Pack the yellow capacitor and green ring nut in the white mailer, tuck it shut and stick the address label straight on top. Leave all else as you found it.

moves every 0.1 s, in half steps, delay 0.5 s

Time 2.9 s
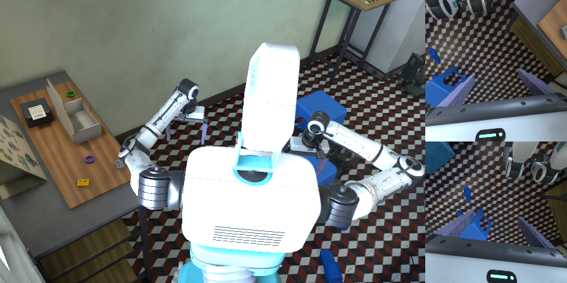C547 R610768468500600500401500512128e670710423 L506777518500600500401500512128e460738466

B510500455
B508500461
R500500502 B506500468
B505500475
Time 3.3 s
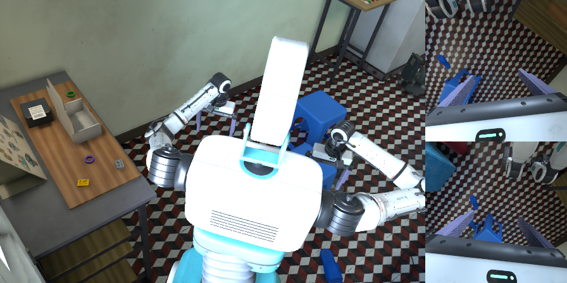C547 R626768459500600500405500531128e677710403 L534777528500600500405500531128e479738485

L498500500 B504500483
R500500502 L498500502 B502500491
B502500498
B505500505
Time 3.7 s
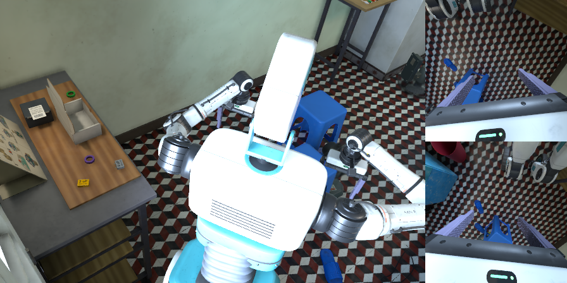C547 R635768451500600500409500542128e679710390 L552777531500600500409500542128e493738495

B511500511
B518500518
B525500524
L498502502 B532501530
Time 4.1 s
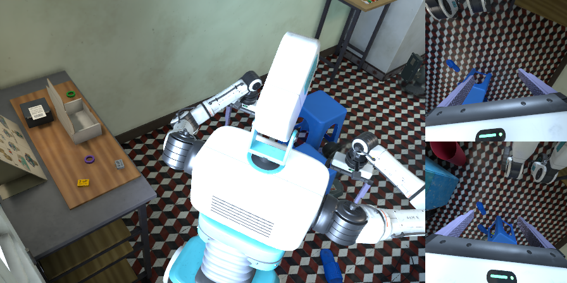C547 R638768449500600500411500545128e679710387 L557777532500600500411500545128e496738498

R500500502 B538501536
B543502542
L500500500 B548502548
B553502552
